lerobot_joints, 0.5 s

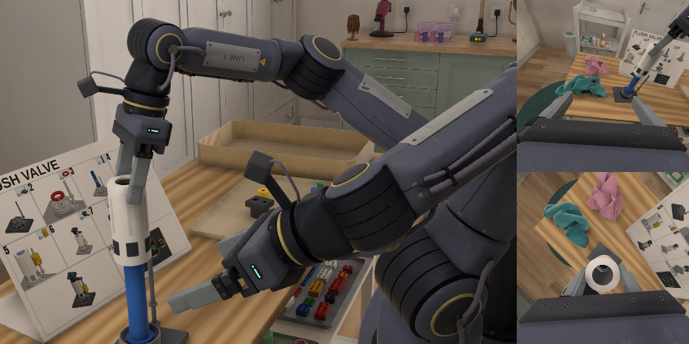R joints -26 62 52 46 124 -87 9, 520 176 307, 18 21 -96, 77 -64 0, 57. L joints 41 -37 -12 137 49 42 90, 295 357 302, 85 -5 -52, -1 -100 8, 110. Torso joints 504. Base. Camera -20 947 670, 36 -87 -35, -92 -38 -1
{"right_j1.pos": -26.0, "right_j2.pos": 61.9, "right_j3.pos": 51.6, "right_j4.pos": 46.3, "right_j5.pos": 123.7, "right_j6.pos": -87.5, "right_j7.pos": 9.3, "right_grip.pos": 52, "left_j1.pos": 41.1, "left_j2.pos": -36.7, "left_j3.pos": -12.5, "left_j4.pos": 137.4, "left_j5.pos": 49.0, "left_j6.pos": 42.3, "left_j7.pos": 90.2, "left_grip.pos": 100, "t1.pos": 504.0, "forward.pos": 0.0, "left.pos": 0.0, "turn_left.pos": 0.0}

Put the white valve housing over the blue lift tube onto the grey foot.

{"right_j1.pos": -19.6, "right_j2.pos": 65.0, "right_j3.pos": 49.7, "right_j4.pos": 60.2, "right_j5.pos": 120.8, "right_j6.pos": -75.1, "right_j7.pos": 15.1, "right_grip.pos": 42, "left_j1.pos": 41.1, "left_j2.pos": -36.7, "left_j3.pos": -12.5, "left_j4.pos": 137.4, "left_j5.pos": 49.1, "left_j6.pos": 42.3, "left_j7.pos": 90.2, "left_grip.pos": 100, "t1.pos": 504.1, "forward.pos": -0.1, "left.pos": 0.0, "turn_left.pos": 0.0}
